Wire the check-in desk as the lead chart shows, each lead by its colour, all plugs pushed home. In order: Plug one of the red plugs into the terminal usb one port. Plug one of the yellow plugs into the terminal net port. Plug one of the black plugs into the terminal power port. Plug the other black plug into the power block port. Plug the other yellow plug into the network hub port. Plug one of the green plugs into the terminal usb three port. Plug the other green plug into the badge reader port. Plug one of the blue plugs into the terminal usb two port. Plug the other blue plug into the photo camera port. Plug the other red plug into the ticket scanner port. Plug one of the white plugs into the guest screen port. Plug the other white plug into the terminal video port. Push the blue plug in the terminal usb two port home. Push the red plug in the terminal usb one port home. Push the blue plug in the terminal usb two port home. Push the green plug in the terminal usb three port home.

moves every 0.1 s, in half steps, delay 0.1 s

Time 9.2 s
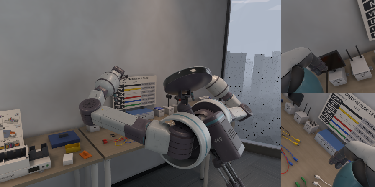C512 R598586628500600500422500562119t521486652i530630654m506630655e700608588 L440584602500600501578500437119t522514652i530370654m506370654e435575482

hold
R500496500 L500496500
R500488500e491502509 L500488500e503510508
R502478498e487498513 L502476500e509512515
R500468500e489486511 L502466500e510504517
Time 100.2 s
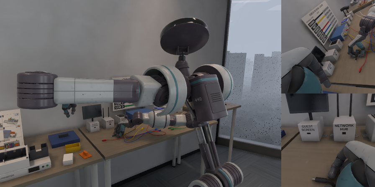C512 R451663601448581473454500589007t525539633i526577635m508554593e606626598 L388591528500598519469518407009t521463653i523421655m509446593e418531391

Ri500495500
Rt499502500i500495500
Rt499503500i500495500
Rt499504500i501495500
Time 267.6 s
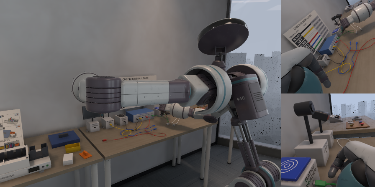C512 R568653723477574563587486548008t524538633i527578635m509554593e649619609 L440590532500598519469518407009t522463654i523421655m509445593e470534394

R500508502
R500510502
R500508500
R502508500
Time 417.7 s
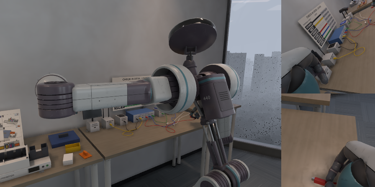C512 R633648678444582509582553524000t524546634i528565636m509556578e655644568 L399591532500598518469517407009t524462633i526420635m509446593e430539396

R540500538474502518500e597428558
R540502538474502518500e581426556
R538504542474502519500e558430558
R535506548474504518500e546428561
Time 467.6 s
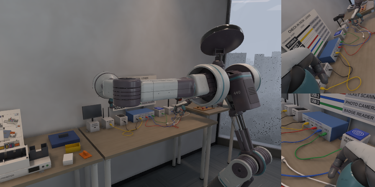C512 R601649701480591464411498545007t525539633i526577636m508554592e726606643 L454591567500598518469517406009t524462633i526420635m509446593e486539431

R497506494500498500500t499502500i500498500
R495514487500496500500t500502500i501498499
R492526479500494500500t500505498i501495497m500500498
R490534475500492500500t500499500i500499500m500501501
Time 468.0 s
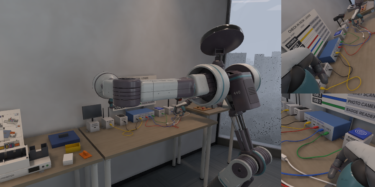C512 R600652699481591464410498543004t524540633i527576635m508554592e726607642 L454591567500598518469517406009t524462633i526420635m509446593e486539431

R492538481t500503499i500497499m500500499
R495532489500498500500t501505498i501494498m501500497
R498524496t500500501i500500501m500500501
R500516498i500503501
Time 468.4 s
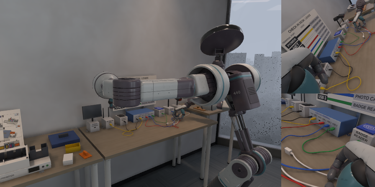C512 R599659695482591463408498540000t525545631i527570633m509554590e724610640 L454591567500598518469517406009t524462633i526420635m509446593e486539431

Ri499505502
hold
hold
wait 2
R500504502
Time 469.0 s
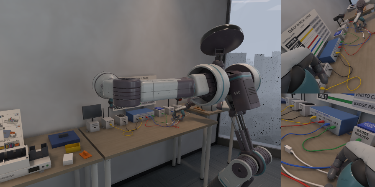C512 R599660695482591463408498540003t524541633i527575635m508554593e724611640 L454591567500598518469517406009t524462633i526420635m509446593e486539431

R500506500
R500506500
R500506500
R500508500
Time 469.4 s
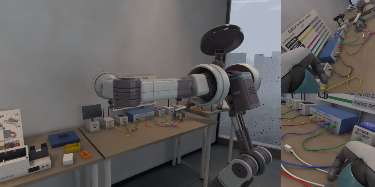C512 R599661695482591463408498540003t524541633i527575635m508554593e724611640 L454591567500598518469517406009t524462633i526420635m509446593e486539431

R500508500
R500506500
R500500500
hold
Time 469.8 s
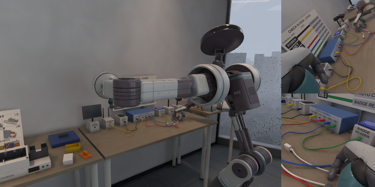C512 R599662695482591463408498540003t525541633i527575635m508554593e724611640 L454591567500598518469517406009t524462633i526420635m509446593e486539431

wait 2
Rt499500500
hold
R502500500
R506500499
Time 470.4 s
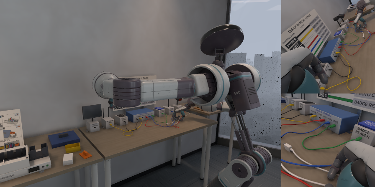C512 R599662695482591463408498540003t524541633i527575635m508554593e724611640 L454591567500598518469517406009t524462633i526420635m509446593e486539431

R512500497
R519500494
R519500492
R513500495
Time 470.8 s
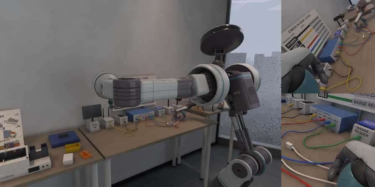C512 R602662694482591464408498540003t524542633i527575635m508554593e726610639 L454591567500598518469517406009t524462633i526420635m509446593e486539431

R504500498
hold
hold
Rt501500500
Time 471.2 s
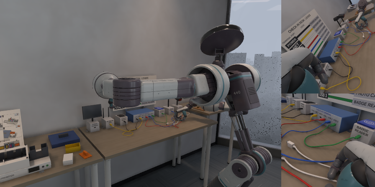C512 R603662694482591463408498540003t524541633i527575635m508554593e728610638 L454591567500598518469517406009t524462633i526420635m509446593e486539431

Rt500502500i500498500
R496502502t500505500i500495500
R492502503
R490504503t500504500i500495500
R490504503t500503500i500495500
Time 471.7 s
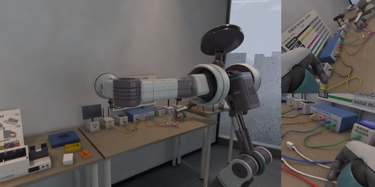C512 R601662694482591463408498540000t524546633i527570635m508554593e726611639 L454591567500598518469517406009t524462633i526420635m509446593e486539431

Rt500503500i500496501
Rt500504500i500496500
Rt500504500i501496500
Rt500504500i501495499
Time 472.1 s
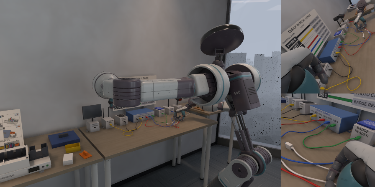C512 R601662695482591463408498540000t524549633i528566635m508554593e725611639 L454591567500598518469517406009t524462633i526420635m509446593e486539431

Rt500504500
Rt500505500
hold
Rt500506499
Rt500503498m500500499
Rt501506496i501493496m500500496
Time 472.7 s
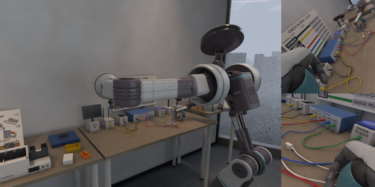C512 R601662695482591463408498540000t524550635i528565636m508554593e726611639 L454591567500598518469517406009t524462633i526420635m509446593e486539431

Rt502509494i502491494
Rt502510494i502491494m500500496
Rm500500496
Rm501500496
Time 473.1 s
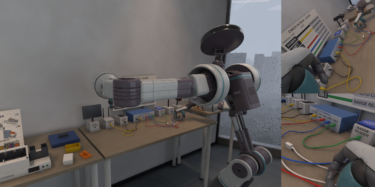C512 R601662695482591463408498540000t524550633i530564635m508554588e726611639 L454591567500598518469517406009t524462633i526420635m509446593e486539431

Rm501500496
Rm500500496
Rm500500496
Rm500500496
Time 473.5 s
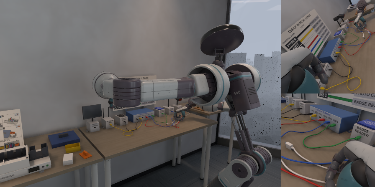C512 R601662695482591463408498540000t524550633i530564635m509554582e726611639 L454591567500598518469517406009t524462633i526420635m509446593e486539431

Rm500501497
Rm500501498
Rm500501498
hold
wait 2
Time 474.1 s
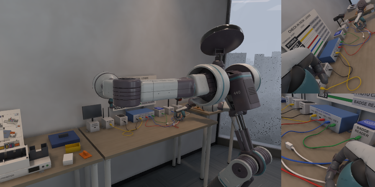C512 R601662695482591463408498540000t524550633i530564635m509556578e726611639 L454591567500598518469517406009t524462633i526420635m509446593e486539431

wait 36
R500502504i500491495
R501500508t501511495i500490495
R503500514
R506500519
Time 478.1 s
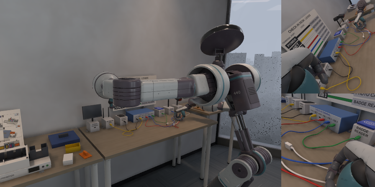C512 R601662695482591463408498540000t524550633i529564635m509556578e725611639 L454591567500598518469517406009t524462633i526420635m509446593e486539431

R508498523t502511494i502490494
R509494527
R509490527
R510488525
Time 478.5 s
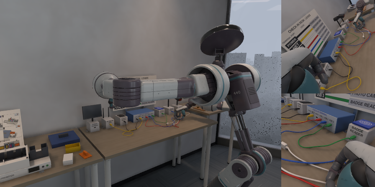C512 R603661701482591463408498540000t523550634i528564635m509556578e723610641 L454591567500598518469517406009t524462633i526420635m509446593e486539431

R506488521
R504488517
R503492508t501504498i500498499
Rt501502498i500500499m500500501
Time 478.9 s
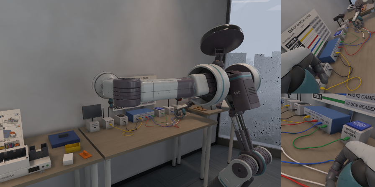C512 R604659705482591463408498540000t523550634i528564635m509556578e723609642 L454591567500598518469517406009t524462633i526420635m509446593e486539431

Rt501500499i501501500m500499505
Rt501501499i501500499m500499507
Rt501501499
R498494496496502502500t501498499i500503499m500500505
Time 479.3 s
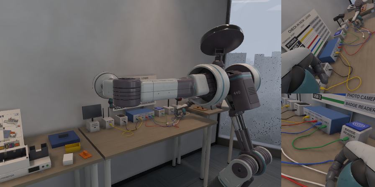C512 R604658705482591463408498540000t523549633i529566636m509555584e723609642 L454591567500598518469517406009t524462633i526420635m509446593e486539431

R495486487491504505500t500491500i499510500m500500506
R493476471483508508500t500487500i498514500m500500507
R490468457475512512500
R489468445469516513500
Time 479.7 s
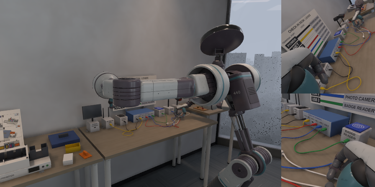C512 R603655702478588458410498543002t524542633i528575635m509554590e724609641 L454591567500598518469517406009t524462633i526420635m509446593e486539431

R490470435466518515500i499501500
R491474429466518517500
R493478431466516517500e538510464
R494486439471514513500t500501500i500499500
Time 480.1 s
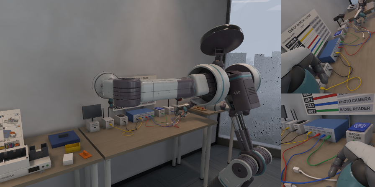C512 R600648688463573443416500554011t524536633i526580635m509555592e731611635 L454591567500598518469518406009t524462633i526420635m509446593e486539431

R497488453477512512500
R497494468485508509500
R498496480489504505500
hold
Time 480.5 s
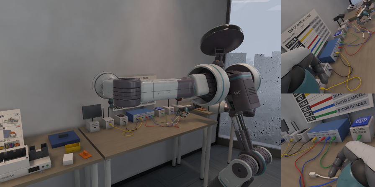C512 R599645676452559435421504562010t524537633i526579635m509555592e738613628 L454591567500598518469517406009t524462633i526420635m509446593e486539431

hold
R500500500
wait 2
Rt501496505i499505507
Rt500483516i496520517
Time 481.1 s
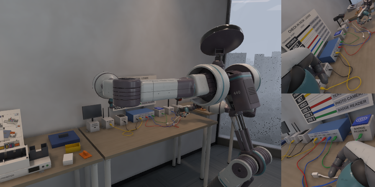C512 R599644675451557434421504562010t524537633i526579635m509555592e738613628 L454591567500598518469517406009t524462633i526420635m509446593e486539431

Rt502465520i496538518
Rt498457513i497538510
Rt499467504i499529501
Rt497482499
